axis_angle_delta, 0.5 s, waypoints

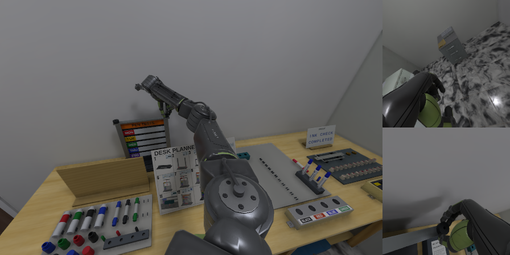R 481 -684 328, -1 -1 -100, -3 -100 1, 21, tips 14 28 124, 25 65 126, 6 64 125, -10 42 56, -22 41 51. L 521 566 351, -2 -3 -100, -66 -75 4, 19, tips 17 -23 106, 17 -71 108, 6 -44 74, -10 -40 66, -21 -39 60. Base. Head -66 31. Camera 59 -82 677, 34 -78 -52, -92 -40 0

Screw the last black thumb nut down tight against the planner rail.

right position: 0.0 0.1 0.0; rotation: 0.00 0.00 -1.00 15.3; gripper: 0.7; thumb: 0.3 1.1 -0.3; index: -0.3 -0.8 -0.2; middle: -0.1 -0.4 -0.2; ring: 0.0 0.0 0.0; little: 0.1 -0.1 0.1
left position: 0.0 0.0 0.0; gripper: 2.0; thumb: 0.0 0.0 0.0; index: 0.0 0.0 0.0; middle: 0.0 0.0 -0.1; ring: 0.0 -0.1 -0.1; little: 0.0 0.0 0.0
base: 0.0 0.0 0.0
head: 0.1 0.0
